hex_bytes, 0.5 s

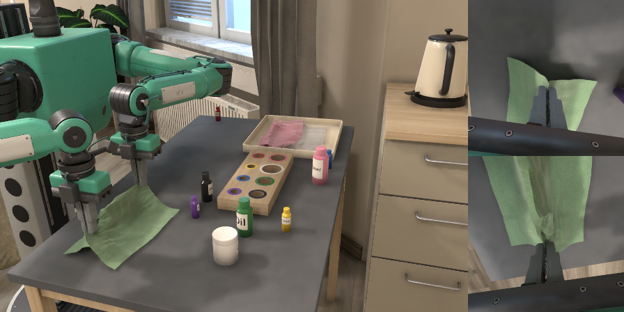R -315 478 743, 0 100 -1, 94 -1 -33, 3. L -249 478 941, 0 100 0, 94 0 -33, 2. Base. Camera 1355, -1 41 91, 100 4 0

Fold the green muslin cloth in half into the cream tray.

8058025E0800800800F467FC8025DF800800800F9B800800800
